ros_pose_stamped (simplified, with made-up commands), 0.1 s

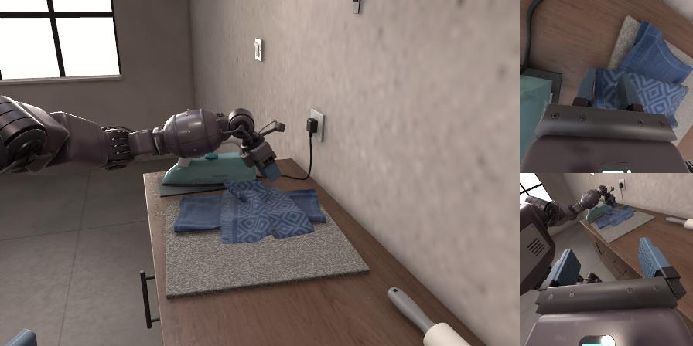R 537 -61 1164, -25 97 -7, 97 24 -8, 94. L 349 823 927, 41 27 -87, 77 -61 17, 35. Camera 832 -159 1395, -43 81 -39, 88 47 1
right_pose: {position: {x: 0.5371, y: -0.0613, z: 1.1642}, orientation: {x: -0.471, y: -0.558, z: -0.397, w: 0.556}}
right_gripper: {position: 0.0940}
left_pose: {position: {x: 0.3493, y: 0.8235, z: 0.9265}, orientation: {x: -0.862, y: -0.441, z: -0.249, w: 0.027}}
left_gripper: {position: 0.0353}

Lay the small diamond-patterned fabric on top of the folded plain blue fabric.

right_pose: {position: {x: 0.5372, y: -0.0612, z: 1.1642}, orientation: {x: -0.471, y: -0.558, z: -0.397, w: 0.556}}
left_pose: {position: {x: 0.3483, y: 0.8245, z: 0.9204}, orientation: {x: -0.858, y: -0.445, z: -0.257, w: 0.007}}
